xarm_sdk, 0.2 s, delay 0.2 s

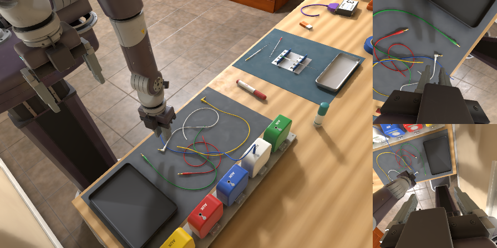R 346 50 379, 0 0 -100, 0 -100 0, 94. L 341 209 66, 0 0 -100, -94 -33 0, 24. Camera 809 -29 720, -52 37 -77, 69 72 -12
right.set_servo_cartesian([346.0, 49.7, 379.5, 179.9, 0.1, 0.0])
right.set_gripper_position(850)
left.set_servo_cartesian([340.9, 209.3, 66.0, 179.9, -0.1, -70.5])
left.set_gripper_position(216)

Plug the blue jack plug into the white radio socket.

right.set_servo_cartesian([346.7, 49.8, 379.3, 179.9, 0.1, 0.0])
left.set_servo_cartesian([341.2, 209.3, 69.1, 179.6, 0.0, -70.5])
